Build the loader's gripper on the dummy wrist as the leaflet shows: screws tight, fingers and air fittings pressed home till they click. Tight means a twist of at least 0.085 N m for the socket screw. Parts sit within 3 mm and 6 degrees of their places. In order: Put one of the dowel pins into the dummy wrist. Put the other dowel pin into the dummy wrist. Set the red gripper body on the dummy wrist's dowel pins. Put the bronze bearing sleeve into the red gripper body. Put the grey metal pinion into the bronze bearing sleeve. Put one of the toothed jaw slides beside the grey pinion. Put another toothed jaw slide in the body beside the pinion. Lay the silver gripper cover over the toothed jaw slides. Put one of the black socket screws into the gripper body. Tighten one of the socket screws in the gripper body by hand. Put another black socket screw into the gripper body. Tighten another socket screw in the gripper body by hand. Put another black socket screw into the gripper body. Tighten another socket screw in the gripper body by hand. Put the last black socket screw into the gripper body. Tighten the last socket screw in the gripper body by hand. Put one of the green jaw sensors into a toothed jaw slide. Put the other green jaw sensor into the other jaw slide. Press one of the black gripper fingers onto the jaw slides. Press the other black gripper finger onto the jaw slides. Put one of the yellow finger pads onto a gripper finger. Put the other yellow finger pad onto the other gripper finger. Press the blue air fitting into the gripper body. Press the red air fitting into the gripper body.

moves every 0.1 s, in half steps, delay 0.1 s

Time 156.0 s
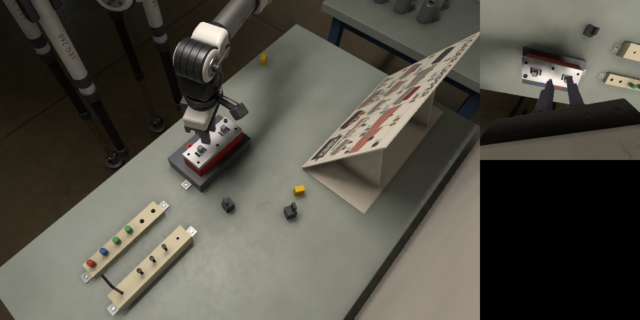C560 R478668362500600500484500401026e511617445

R463486413499428498500
R464496412500428500500
R464504412498430501500
R464514412497430499500
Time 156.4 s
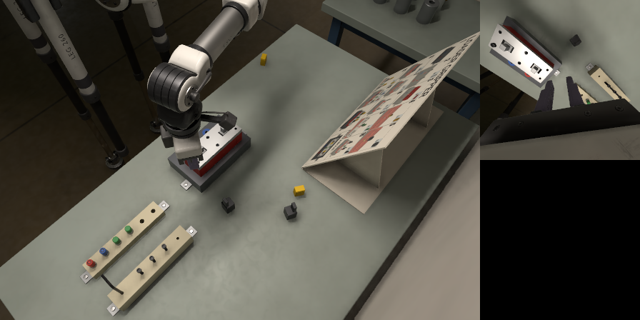C560 R471666344499600501533501406026e506613426

R463522413499428498500
R463530413499428498500
R464536412497430499500
R466540415497432499500
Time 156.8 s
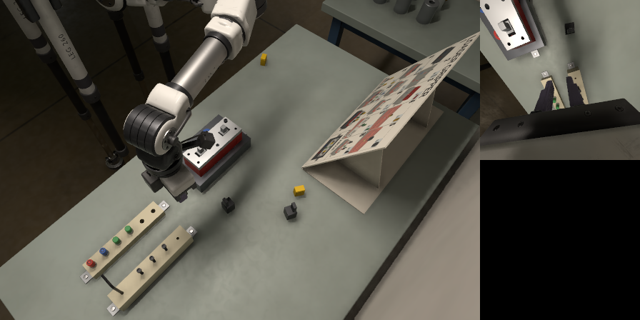C560 R464671328500600501570501429026e500613413

R467540419499434498500
R470536429499442498500
R476530442497452499500
R484522458497466499500
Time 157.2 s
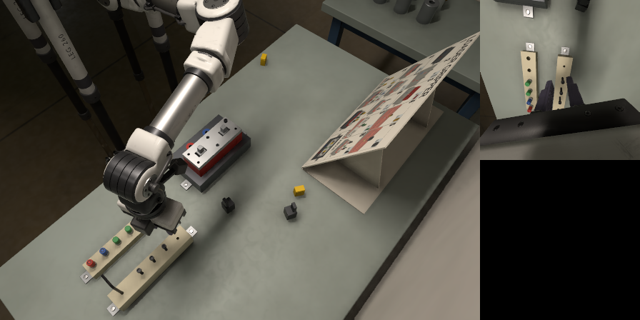C560 R457678313500600501594500465026e491616398

R489514471497478499500
R496508486500488500500
R500502496500496500500
hold
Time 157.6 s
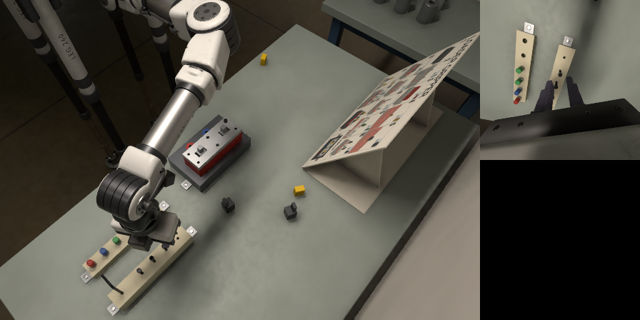C560 R455681308500600500598500479026e486618392

hold
R500500500
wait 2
R500510500
R500522500
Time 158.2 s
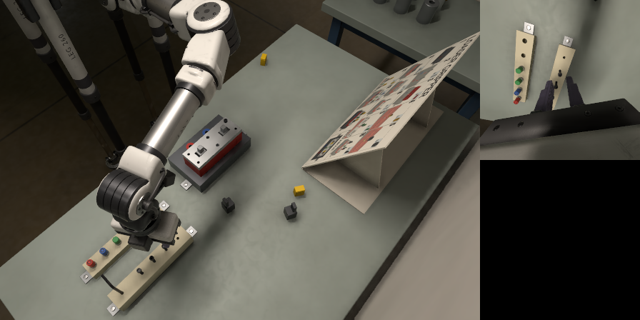C560 R455681308500600500598500478026e486618392

R502536499
R502540499
R500536500
R500526500
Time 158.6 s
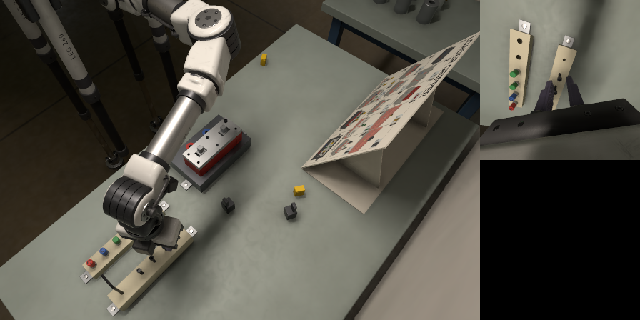C560 R456688308500600500598500478026e487621392

R500512500
R500504500
hold
R500500500500500500474
hold
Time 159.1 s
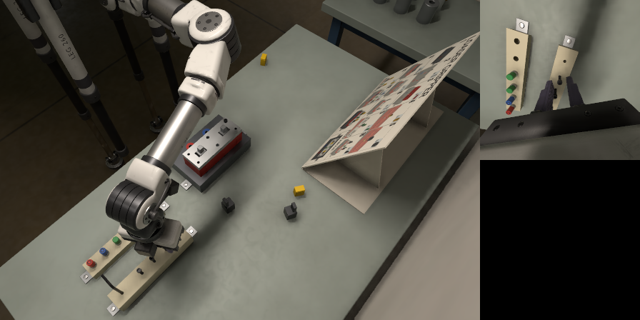C560 R456690308500600500598500478026e487623392

hold
hold
hold
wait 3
R500486500
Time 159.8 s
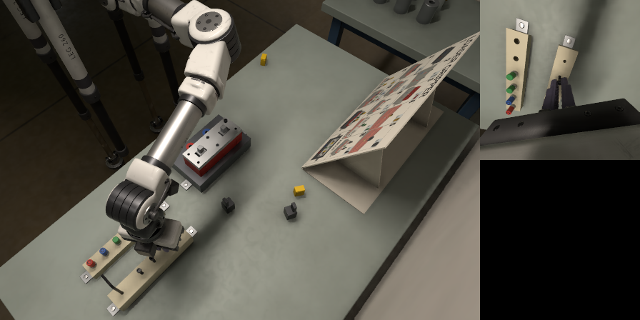C560 R456690308500600500598500478008e487623392

R500468500
R502446503500496500500
R504434510500488500500
R507436519500474500500
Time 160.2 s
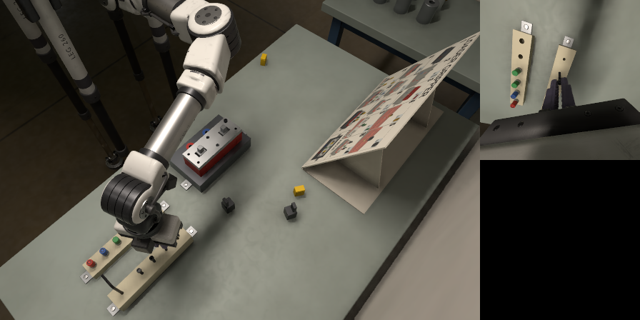C560 R456681308500600500598500481008e487618393

R512446530500460500500
R515462543500446500500
R517474551500438500500
R517482555500432500500
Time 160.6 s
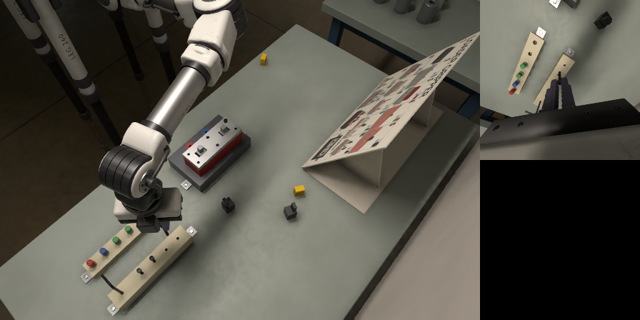C560 R459672316500600500599500516008e491611400

R520484556501432502500
R520484556501432502500
R520482556500430500500
R517482555500430500500
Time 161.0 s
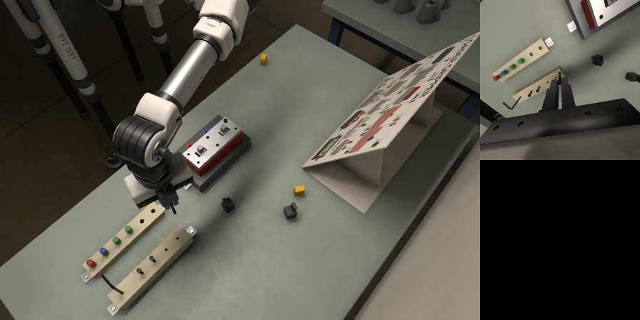C560 R463669328500600500580500560008e497605411

R517484555500432500500e523486552
R519484554500432500500e526500554
R519484554501430502500e524504551
R519482554501430502500e524510551
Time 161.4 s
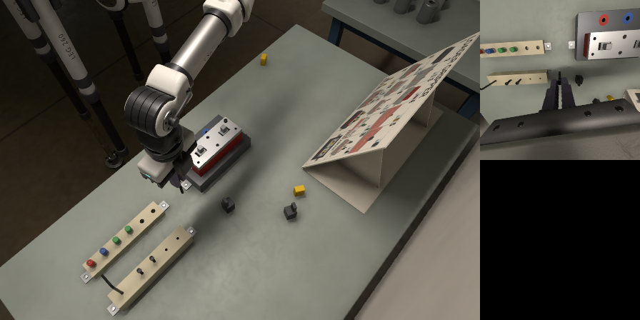C560 R466666337500600499549501587008e500604419

R517482555500432500500e521504553
R518484557502432499500
R519484554502434499500e512490554
R517486546501440502500e514508545
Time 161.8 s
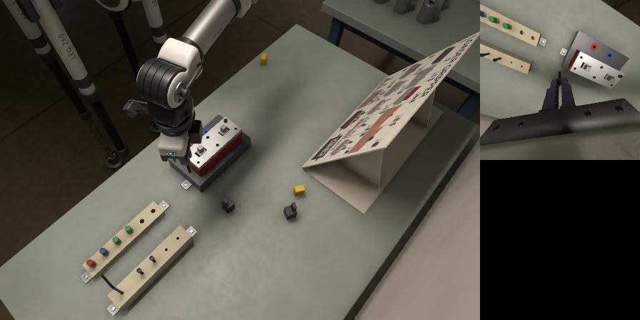C560 R470663348500600500503500600008e504603430

R512490539501450502500e512508539
R510500531500462500500
R506508522500472500500
R503520512500484500500
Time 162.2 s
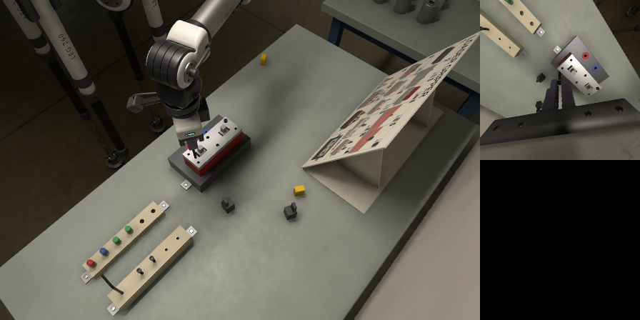C560 R472661356500600499471501596008e507603439

R503524505
R501518502
hold
hold
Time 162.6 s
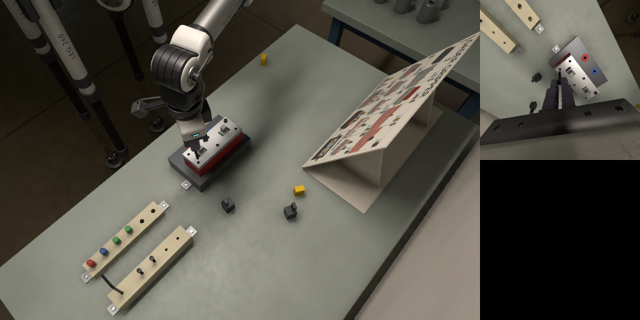C560 R473665357500600500466500594008e507604441

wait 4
R500502500
R498508501503500501500
R498512501
R497512499
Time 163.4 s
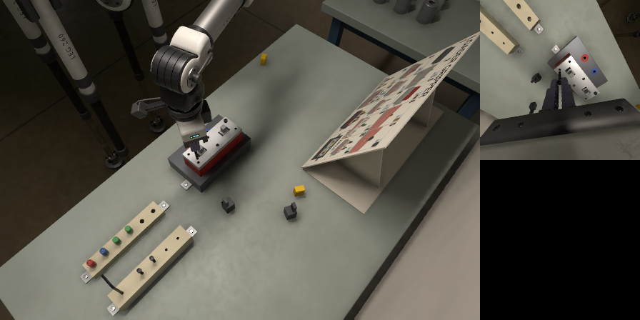C560 R472666357500600501466499594008e507605440

R499512498
R500512500
R501512502
R501512502
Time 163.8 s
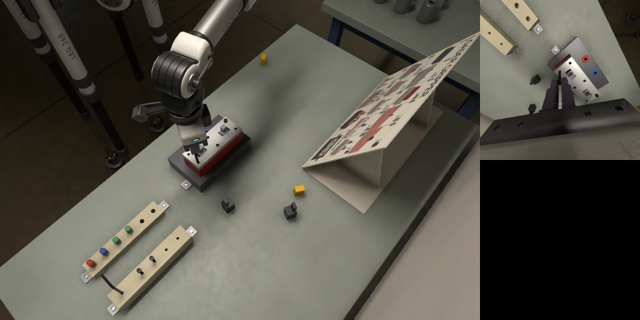C560 R472668357500600501466499594008e507606440

R500512500
R499512498
R499512498
R500512500
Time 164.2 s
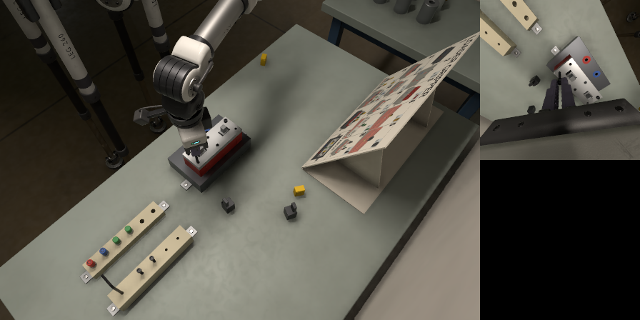C560 R472671357500600501466499594008e508607439

R501512502
R500512500
R500512500
R500512500
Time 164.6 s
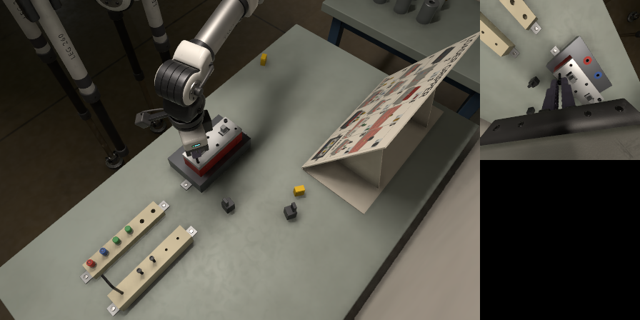C560 R472673357500600501466499594008e508608439

R500512500
R500512500
R500512500
R500512500
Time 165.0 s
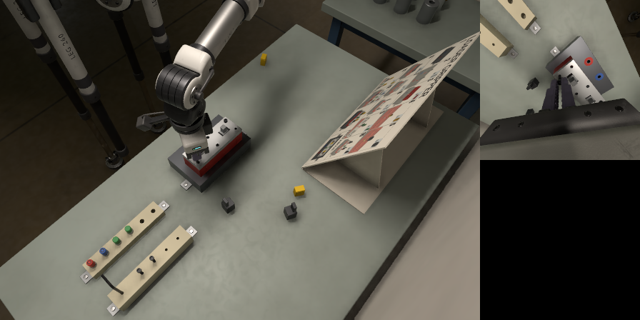C560 R472676357500600501466499594008e508609439

R500512500497500499500
R500512500
R500512500
R500512500
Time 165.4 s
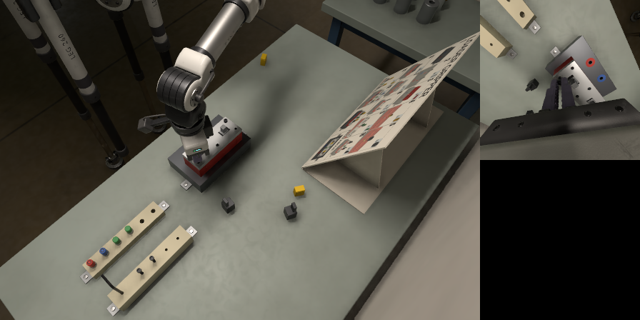C560 R472679357500600500466500594008e509610439

R500512500
R500512500
R500512500
R500512500
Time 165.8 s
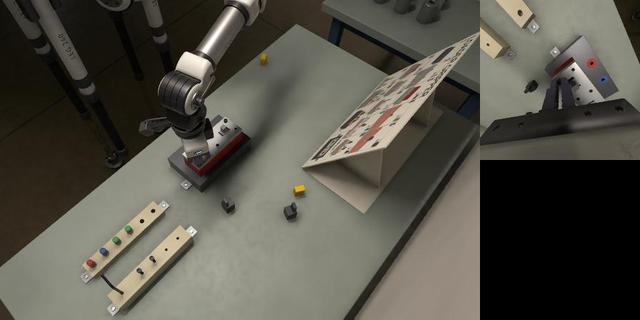C560 R472681357500600500466500594008e509611439

R500512500
R497512499
R500500500
hold
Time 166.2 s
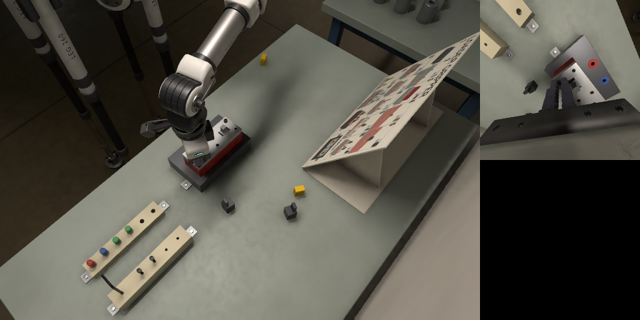C560 R473682357500600499466501594008e509612439

hold
hold
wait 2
R497500499500524500500
R497500499500552500500
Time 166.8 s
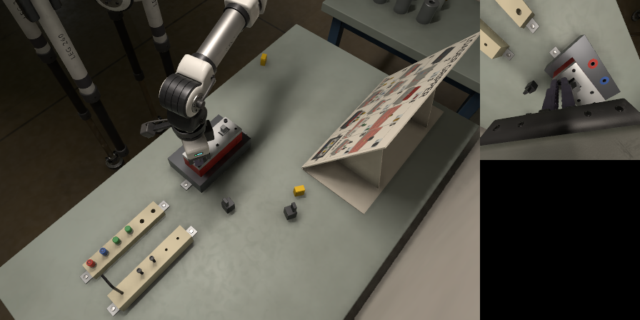C560 R473682357500600500467500594008e509612439

R497500499501582502500
R497500499501602502500
R497500499501614502500
R497500499500616500500
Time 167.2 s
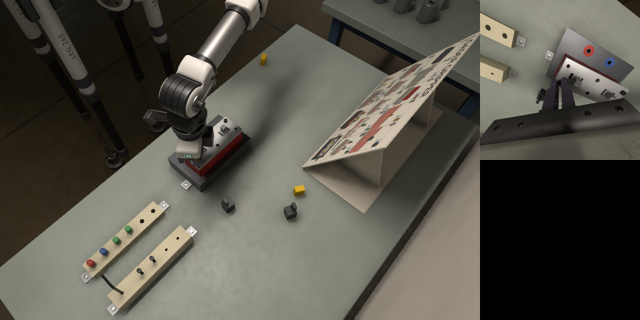C560 R473682357500600500525500597008e510615439

R498500501500616500500e503524498
R498500501501616502500
R497500502501616502500
R497500502501616502500
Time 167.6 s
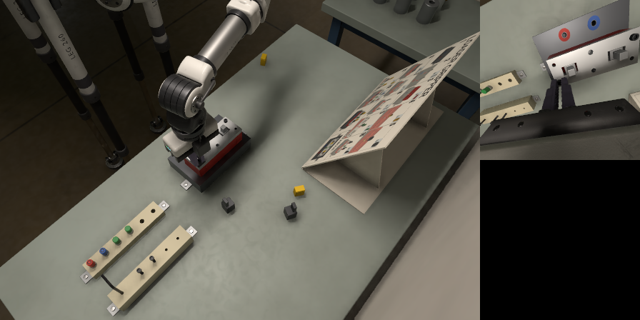C560 R473682357500600500582500558008e510618439

R497500502501614502500
R498500501501614502500
R498500501501616502500
R498500501501616502500
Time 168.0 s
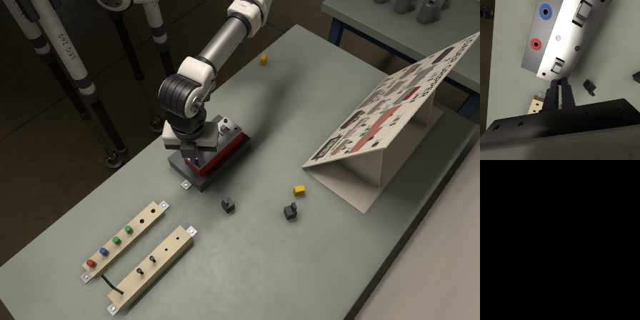C560 R472682357500600500598500482008e511621439

R498500501500614500500e502520499
R498500501500614500500
R498500501501616502500
R498500501501616502500
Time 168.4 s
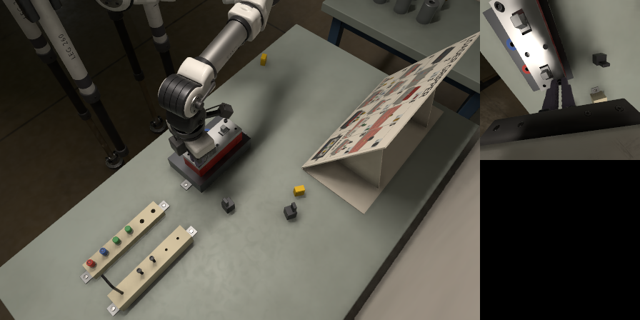C560 R472682357500600500547500412008e511625439

R500500500500614500500
R500500500500614500500
R500502500500614500500
R500502500500616500500
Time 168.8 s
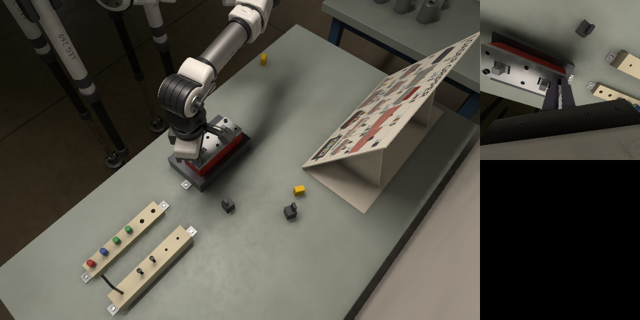C560 R472682357500600500479500402008e511626439

R499502498501616502500e501516497
R499502498501614502500
R499502498500614500500
R499502498500612500500
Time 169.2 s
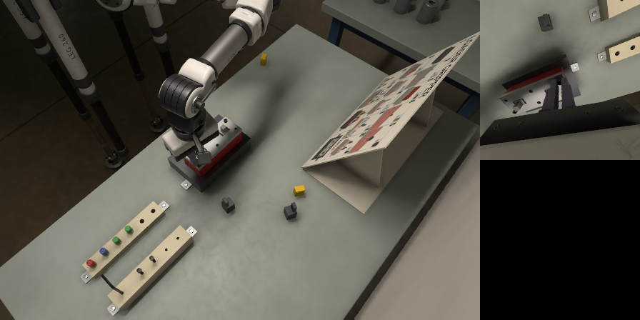C560 R473682357500600500411500455008e511628438

R499502498500596500500
R499502498500572500500
R497502499500542500500
hold
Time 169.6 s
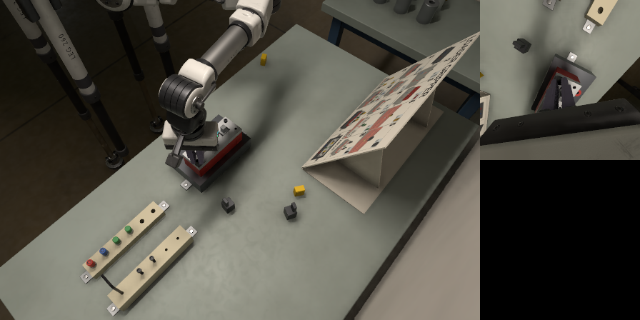C560 R473682357500600500401500510008e511629438

hold
hold
R500500500500500500500
hold
hold
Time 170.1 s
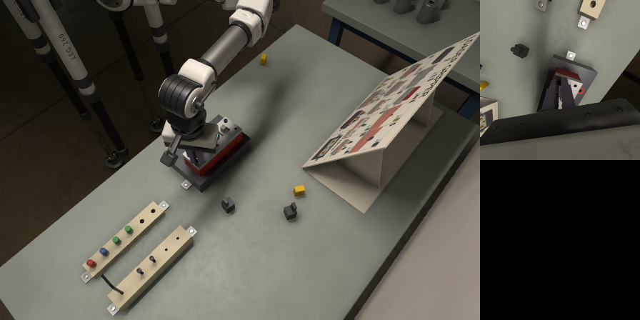C560 R473682357500600500402500518008e511629438

hold
R500500500500500500510
R500500500500500500507
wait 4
R500500500500490500500
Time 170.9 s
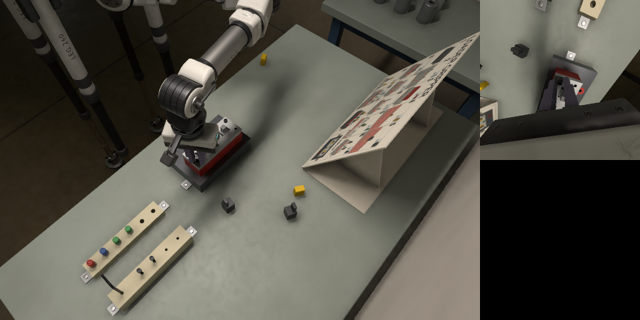C560 R473682357500600500402500518015e511629438

R499500498500466500500
R497502499500440500500
R498502501500412500500
R500502500500394500500
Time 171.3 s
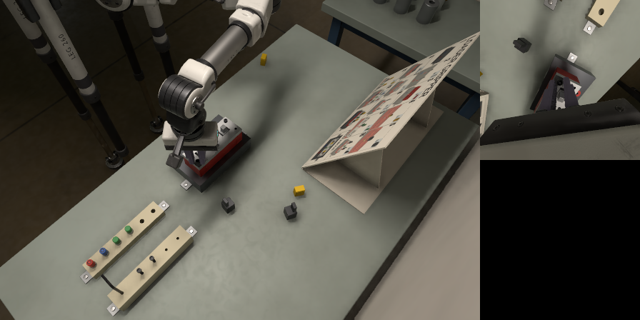C560 R472682357500600500400500497015e511628438

R502500499499386498500
R500500500499386498500
R498500501500386500500
R500500500500386500500e500498500
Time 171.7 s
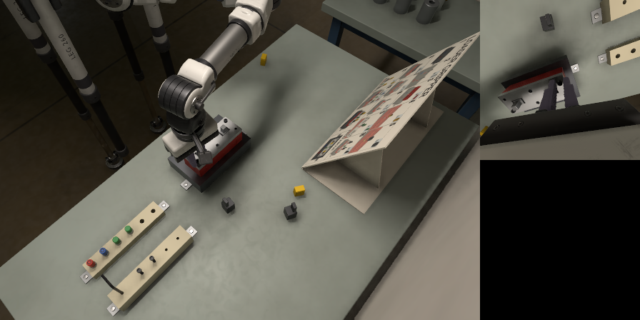C560 R472682357500600500430500429015e511626438

R502500499500384500500
R500502500499384498500
R500502500499384498500
R500500500500386500500
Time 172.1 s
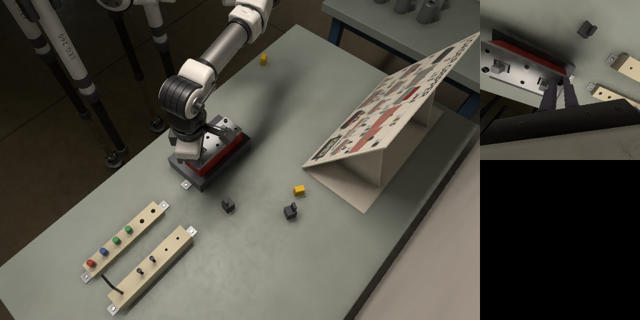C560 R472683357500600500512500401015e511624438

R500500500500386500500
R501502502500386500500
R500502500499386498500
R500500500499384498500
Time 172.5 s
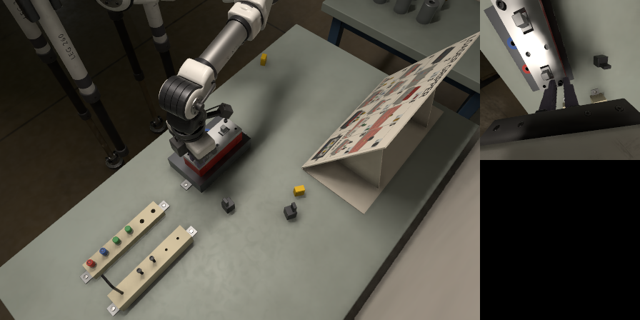C560 R472683357500600501573500432015e511622438

R500500500499384498500
R500500500500386500500
R501500502500386500500
R500500500500386500500e499490503
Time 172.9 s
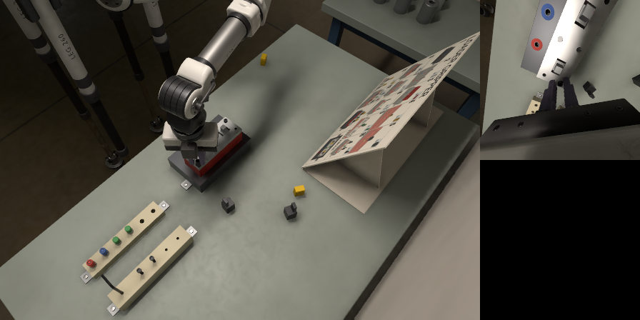C560 R472683357500600500600500505015e510619439

R500500500499384498500
R500500500499384498500
R500500500499386498500
R500502500500386500500
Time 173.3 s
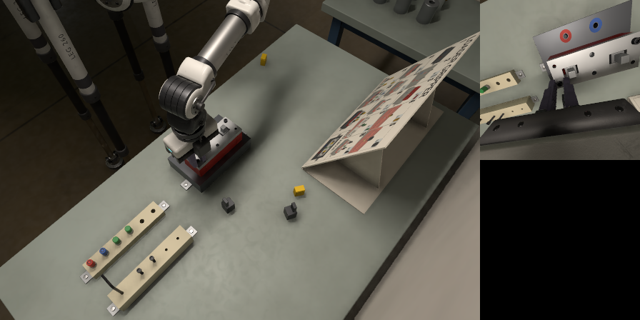C560 R472683357500600500558500581015e510615439

R502502499500386500500
R500500500500392500500
R500500500500410500500
R500500500500436500486
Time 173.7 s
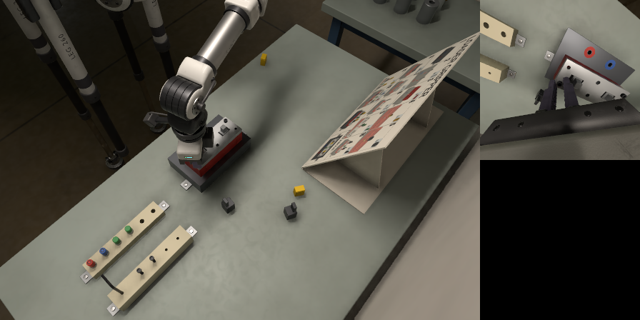C560 R472683357500600500486500599015e509611438

R500500500500468500500
hold
hold
R500500500500500500500
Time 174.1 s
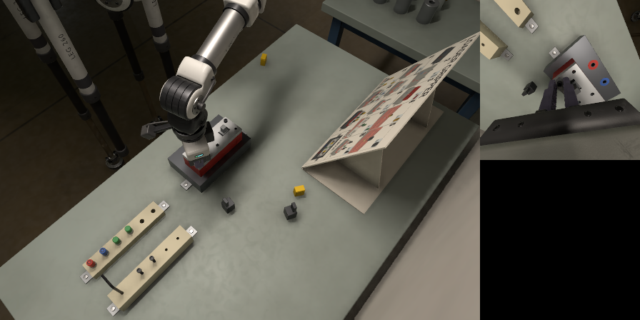C560 R472683357500600500466500594015e508610438

hold
R500500500500510500500e503510501
R498500501500532500500
R498500501500560500500
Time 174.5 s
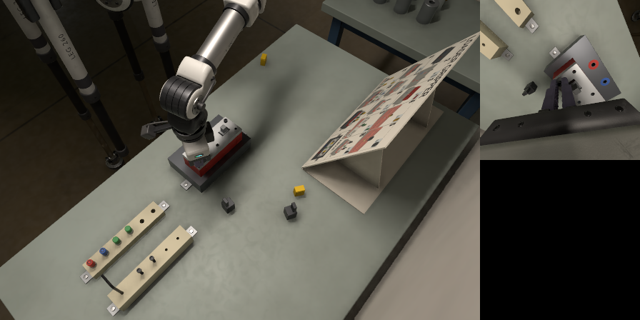C560 R472683357500600500470500595008e509611439

R498500501500588500500
R499500503500606500500
R499500503501614502500
R499500503501616502500
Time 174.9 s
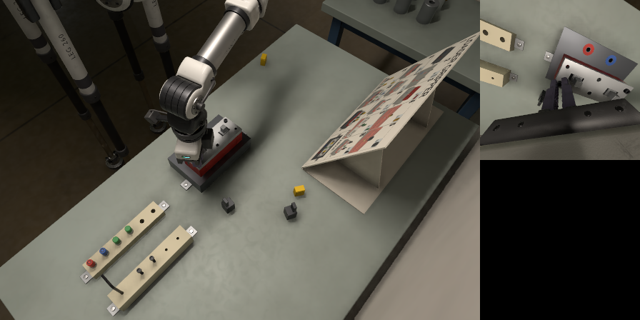C560 R473683357500600500521500598008e509613439

R498500501501616502500
R499500503500616500500e503526498
R499500503500618500500
R499500503501618502500
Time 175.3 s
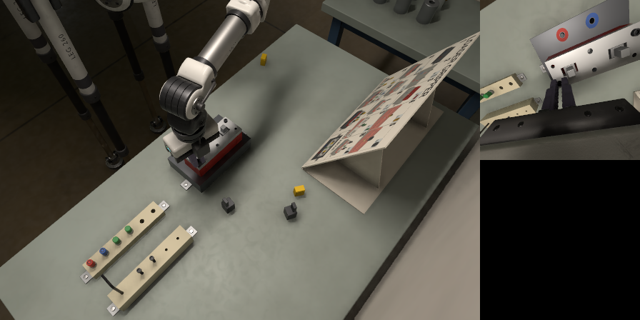C560 R473683357500600500590500544008e510619439

R499500503503616501500
R499500503503616501500
R499500503501616502500
R499500503501616502500
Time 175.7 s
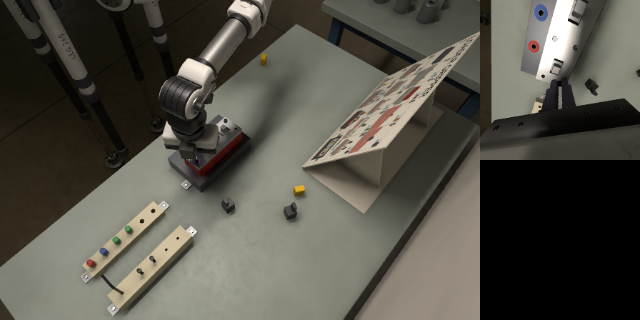C560 R472683357500600500597500475008e511621439

R499500503500616500500
R499500503500616500500e501520497
R499500503503616501500
R499500503503616501500
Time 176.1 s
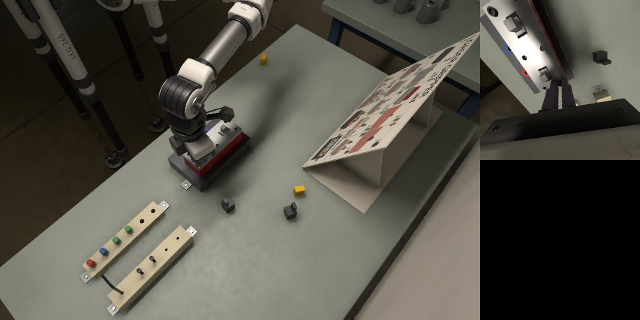C560 R472683357500600499541499409008e511625439

R501500502501616502500
R501500502501616502500
R501500502500616500500
R500500500500616500500
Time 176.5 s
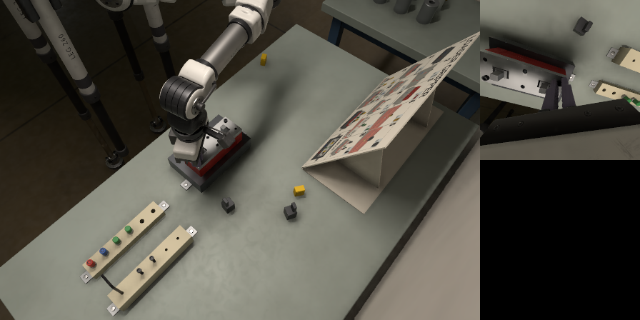C560 R472683357499600500472500404008e511626439

R500500500500616500500
R500500500500616500500
R500500500500616500500e500516496
R498500501500608500500
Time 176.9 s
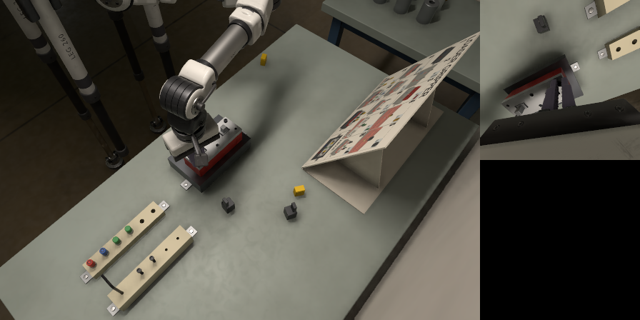C560 R473683357500600500411500454008e511627439

R498500501500588500500
R498500501500562500500
R498500501500534500500
hold
